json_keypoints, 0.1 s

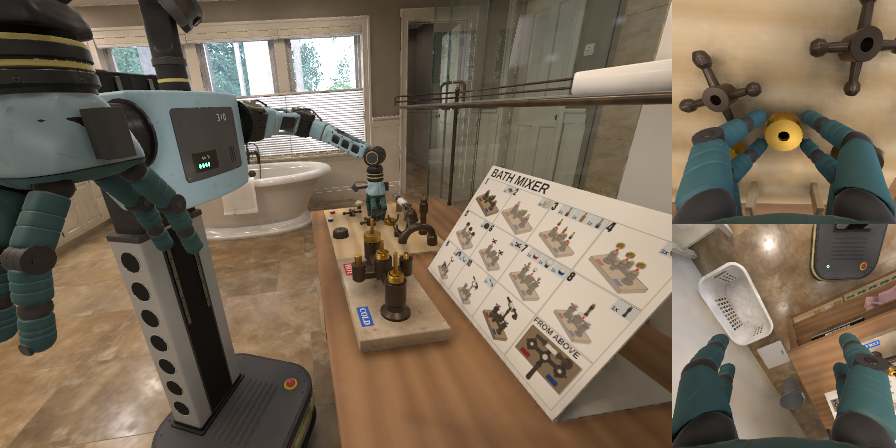R 344 -428 304, 0 0 -100, 0 100 0, 112, tips 19 -66 131, 19 66 131, -19 66 131, -19 -66 131. L 391 499 28, 0 0 -100, -42 91 0, 36, tips 19 26 131, 19 -26 131, -19 -27 131, -19 27 131. Base. Camera 586 -578 416, -30 89 -36, 95 29 -7
{"right": {"points": [344.6, -428.1, 424.4, 344.4, -493.8, 304.3, 344.3, -362.1, 304.5], "thumb": [18.6, -65.8, 131.2], "index": [18.6, 65.7, 131.2], "middle": [-18.6, 65.7, 131.2], "ring": [-18.6, -65.7, 131.2]}, "left": {"points": [391.3, 498.5, 147.7, 379.1, 524.1, 27.7, 402.8, 473.0, 27.6], "thumb": [18.5, 26.3, 131.1], "index": [18.6, -26.3, 130.7], "middle": [-18.6, -26.8, 131.3], "ring": [-18.6, 26.8, 130.9]}, "base": [0.0, 0.0, 0.000]}

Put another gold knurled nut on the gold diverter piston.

{"right": {"points": [344.6, -427.9, 424.5, 344.4, -493.6, 304.4, 344.3, -361.9, 304.6]}, "left": {"points": [391.3, 498.7, 147.7, 382.1, 517.9, 27.8, 399.9, 479.5, 27.7], "thumb": [18.5, 22.0, 131.1], "index": [18.6, -16.7, 130.6], "middle": [-18.6, -22.4, 131.3], "ring": [-18.6, 17.3, 130.9]}, "base": [-0.1, -0.1, 0.000]}
